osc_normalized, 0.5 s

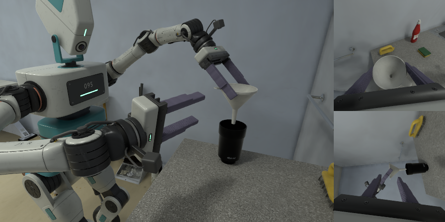R 647 -187 1172, 43 90 4, -20 14 -97, 58. L 731 32 1173, 70 -20 -69, -28 -96 0, 110. Camera 761 -633 1342, -36 86 -36, 92 39 1

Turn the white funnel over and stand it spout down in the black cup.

[0.000, 0.000, 0.000, 0.000, 0.000, 0.000, 0.10, -0.002, 0.003, -0.431, 0.000, 0.000, 0.000, -0.67]
